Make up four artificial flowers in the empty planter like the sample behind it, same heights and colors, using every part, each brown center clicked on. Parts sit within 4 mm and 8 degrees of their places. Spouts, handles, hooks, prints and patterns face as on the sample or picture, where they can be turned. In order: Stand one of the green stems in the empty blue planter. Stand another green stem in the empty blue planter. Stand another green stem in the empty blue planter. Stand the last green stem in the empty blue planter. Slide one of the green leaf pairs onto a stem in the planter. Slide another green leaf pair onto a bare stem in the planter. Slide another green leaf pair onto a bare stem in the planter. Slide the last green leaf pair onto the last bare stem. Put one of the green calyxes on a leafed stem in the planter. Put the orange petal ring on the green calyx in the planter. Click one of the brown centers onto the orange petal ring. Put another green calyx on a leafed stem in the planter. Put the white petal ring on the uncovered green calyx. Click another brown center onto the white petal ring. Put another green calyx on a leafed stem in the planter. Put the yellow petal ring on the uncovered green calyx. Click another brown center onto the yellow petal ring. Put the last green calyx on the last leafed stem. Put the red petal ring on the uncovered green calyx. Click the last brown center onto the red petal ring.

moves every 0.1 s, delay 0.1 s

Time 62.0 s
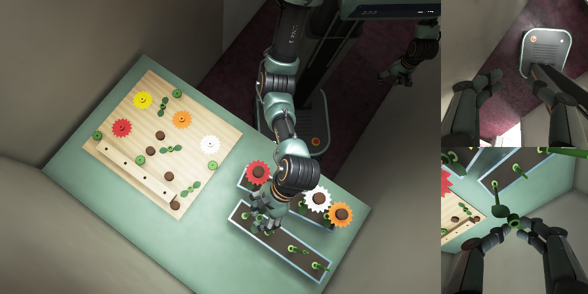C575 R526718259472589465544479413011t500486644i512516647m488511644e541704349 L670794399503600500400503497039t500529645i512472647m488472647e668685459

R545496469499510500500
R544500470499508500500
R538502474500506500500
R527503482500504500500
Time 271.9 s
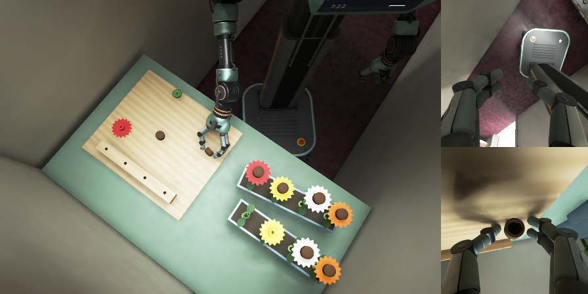C575 R490783324474570434586485451044t500467646i512529647m488529647e503698429 L649788398503600500400503497039t500529645i512472647m488472647e647679459

R499492498510503492500t500503499
R499496497513503490500
R498499496515503489500
R498500496515503489500
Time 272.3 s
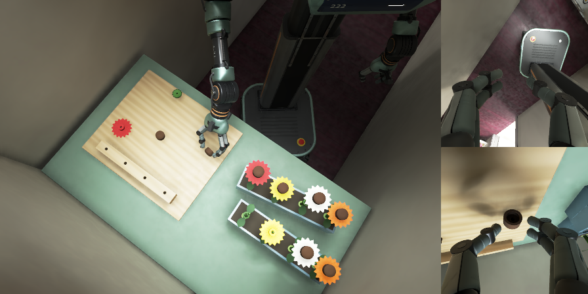C575 R490779324480580444582483446043t500469646i512529647m488529647e496696427 L649788398503600500400503497039t500529645i512472647m488472647e647679459

R498500496515504488500
R498501496514504488500
R498501496514504488500
R497502497514503488500
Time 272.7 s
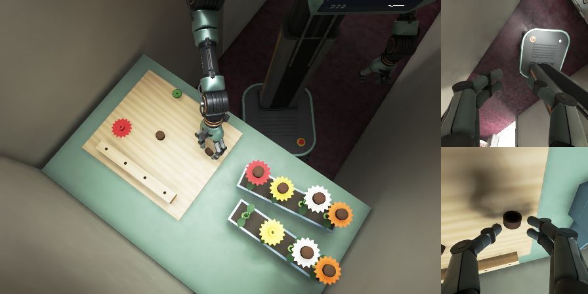C575 R489779323491592463577482438042t500470645i512529647m488529647e487696418 L649788398503600500400503497039t500529645i512472647m488472647e647679459

R497502497514503488500
R497503496514504487500
R497503496514504487500
R497503497513503487500
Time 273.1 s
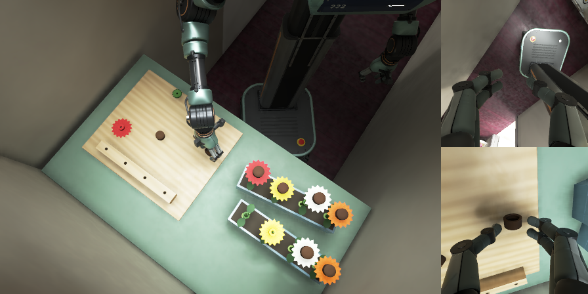C575 R488779322507598483570483431042t500470645i512529647m488529647e481696407 L649788398503600500400503497039t500529645i512472647m488472647e647679459

R497502497513504487500
R497503497513504487500
R497503497513503487500
R498503497511503488500
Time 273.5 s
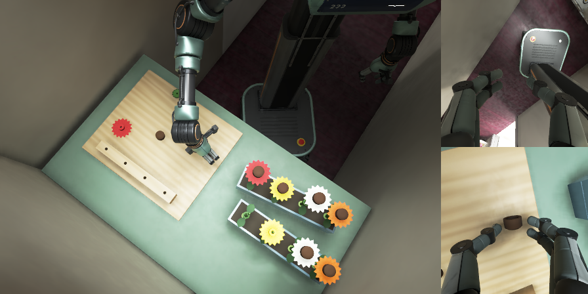C575 R487780321525597501563484424042t500470645i512529647m488529647e480697395 L649788398503600500400503497039t500529645i512472647m488472647e647679459

R499503497510503490500
R500503499507502493500
R500502499504501496500
R500501500
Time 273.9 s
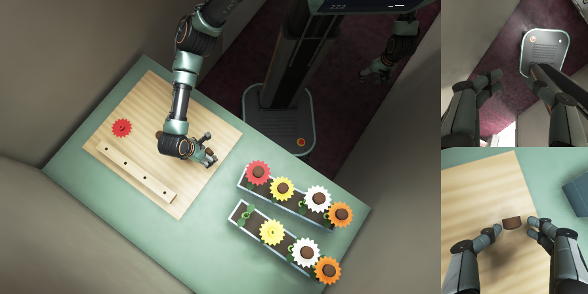C575 R487781320540591513558486419042t500470645i512529647m488529647e482698384 L649788398503600500400503497039t500529645i512472647m488472647e647679459

hold
R500501501500500500500
hold
hold
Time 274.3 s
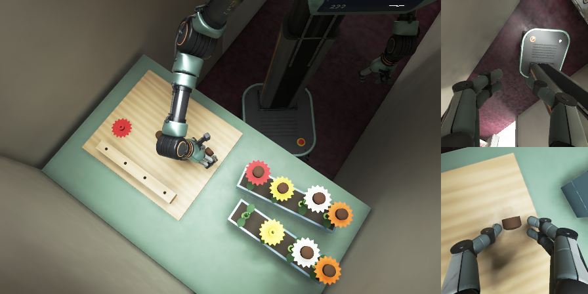C575 R487781320541590514557486419042t500470645i512529647m488529647e482698383 L649788398503600500400503497039t500529645i512472647m488472647e647679459

hold
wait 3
R500504501
R500507502
R501509501
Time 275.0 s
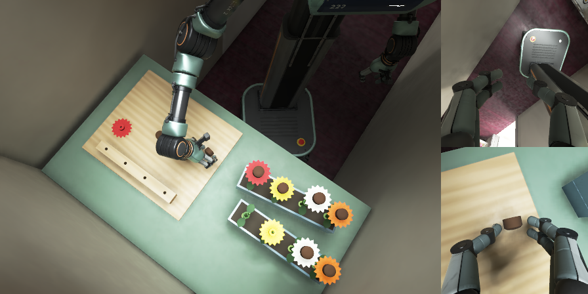C575 R487782321541590514557486419042t500470645i512529647m488529647e482698383 L649788398503600500400503497039t500529645i512472647m488472647e647679459

R501508500
hold
R500502500
hold
hold
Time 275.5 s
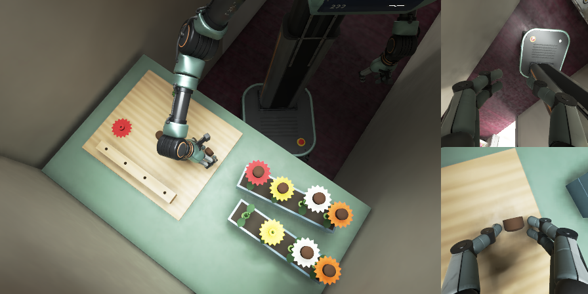C575 R487784321541590514557486419042t500470645i512529647m488529647e483698382 L649788398503600500400503497039t500529645i512472647m488472647e647679459

Rt500508500i500491500m500495500
Rt500510500i500490500
Rt500504500i500495500m500495500
Rt500501500m500495500
Rt500499500m500495500
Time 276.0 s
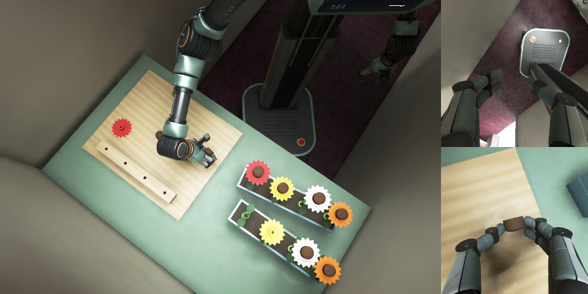C575 R487784321541590514557486419030t500476645i512523647m488524647e483698382 L649788398503600500400503497039t500529645i512472647m488472647e647679459

Rt500504499i500496499m500498499
Rt500506499i500494499m500498499
hold
Rt500503499i500495499
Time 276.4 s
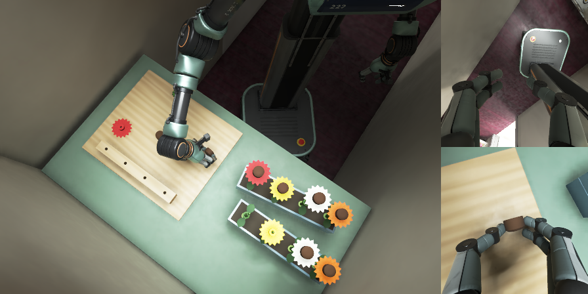C575 R487784321541590514557486419026t500478645i512522647m488520646e483698382 L649788398503600500400503497039t500529645i512472647m488472647e647679459

Rm500501500
hold
Rt500502500
hold
hold
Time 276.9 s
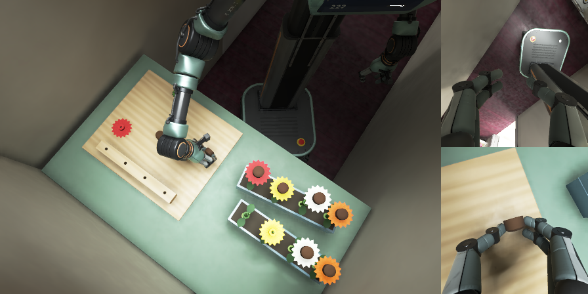C575 R487784321541590514557486419026t500478645i512522647m488521646e483698382 L649788398503600500400503497039t500529645i512472647m488472647e647679459

R500495500499500501500
R500490500498501503500
R501491501494502507500
R502495503490502511500
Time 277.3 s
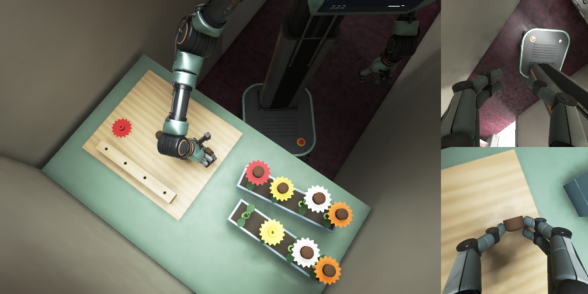C575 R487781321538592511557486419027t500478646i512522647m488521646e482698384 L649788398503600500400503497039t500529645i512472647m488472647e647679459

R503498503488502513500
R503498503487502513500
R503499503487503513500
R504499503488503514500
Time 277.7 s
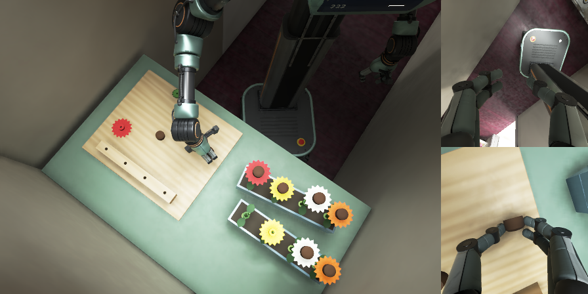C575 R487780322521598494557483420027t500478646i512522647m488521646e479696398 L649788398503600500400503497039t500529645i512472647m488472647e647679459

R504500502488503514500
R504500502488502514500
R504501503488502514500
R504501504488502515500
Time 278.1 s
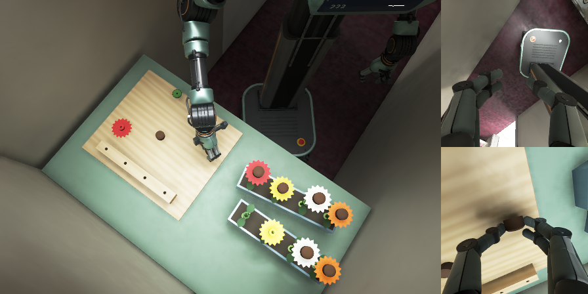C575 R488779322500597476558480421027t500478646i512522647m488521646e482696409 L649788398503600500400503497039t500529645i512472647m488472647e647679459

R503501504489503515500
R503502503489503514500
R503503502489503515500
R503503502489503515500
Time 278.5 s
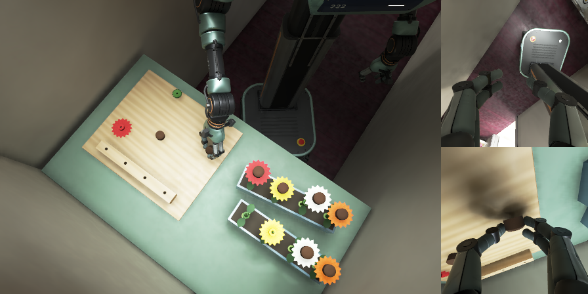C575 R489779323480590461559479422027t500478646i512522647m488521646e493699419 L649788398503600500400503497039t500529645i512472647m488472647e647679459

R503503503489502515500
R503503503489502516500
R503503503490502515500
R502503502492502512500
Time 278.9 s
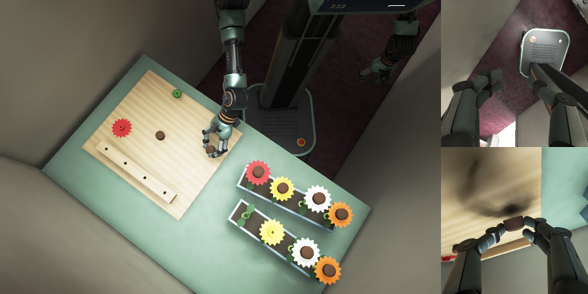C575 R490780324460576449561480423027t500478646i512522647m488521646e508702425 L649788398503600500400503497039t500529645i512472647m488472647e647679459

R501502500494501508500
R501502500496501505500
hold
R500501500500500501500
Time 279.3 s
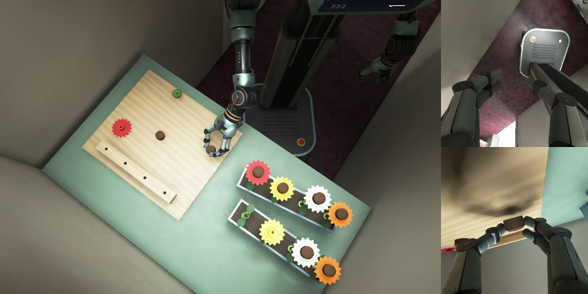C575 R490780324452567444561480423027t500478646i512522647m488521646e516703426 L649788398503600500400503497039t500529645i512472647m488472647e647679459

hold
R500501499
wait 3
R499502499
hold
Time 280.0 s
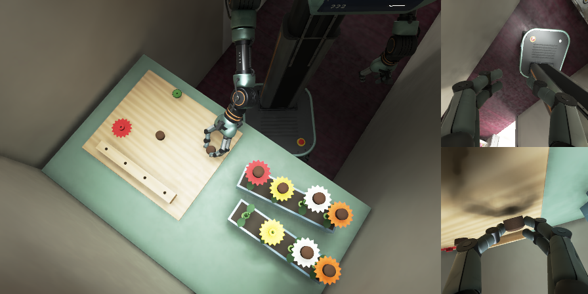C575 R490780324451567444562481424027t500478646i512522647m488521646e517703426 L649788398503600500400503497039t500529645i512472647m488472647e647679459

hold
hold
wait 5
R500504501
R501508501
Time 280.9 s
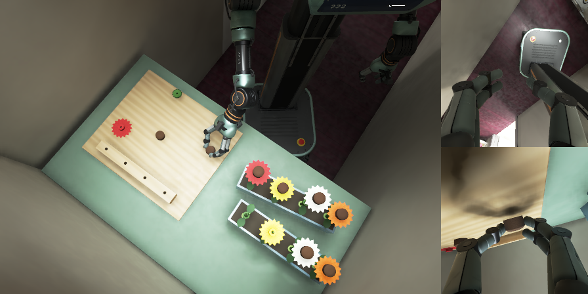C575 R490780324451567444562481424027t500478646i512522647m488521646e517703426 L649788398503600500400503497039t500529645i512472647m488472647e647679459

R501508500
R501507500
R500504500
hold
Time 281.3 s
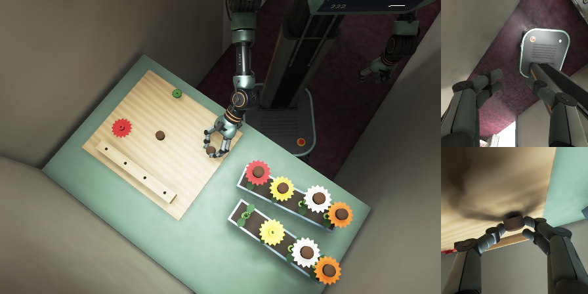C575 R490783324451567444562481424027t500478646i512522647m488521646e517704425 L649788398503600500400503497039t500529645i512472647m488472647e647679459

hold
Rt500502499i500498499
Rt500499500i500499500
Rt500498500i500501500m500502500
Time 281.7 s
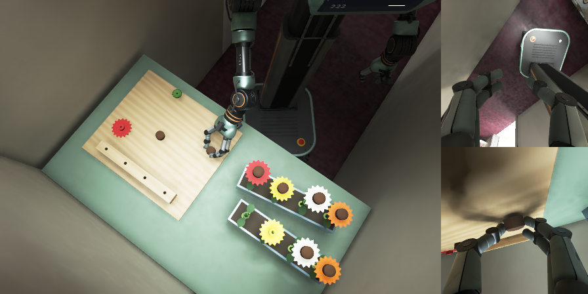C575 R490783324451567444562481424027t500478645i512523647m488521646e517704425 L649788398503600500400503497039t500529645i512472647m488472647e647679459

Rt500497500i500503500m500503500
Rt500496500i500504500m500505500
Rt500494500i500506500m500506500
hold
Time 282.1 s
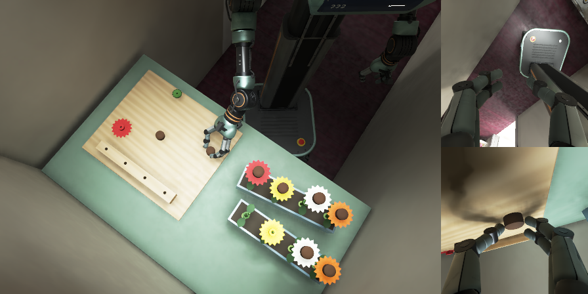C575 R490783324451567444562481424034t500474645i512526647m488525646e517704425 L649788398503600500400503497039t500529645i512472647m488472647e647679459

hold
hold
Ri500500499
hold
Rm500501501
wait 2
R500492500t500496500i500505500m500504500
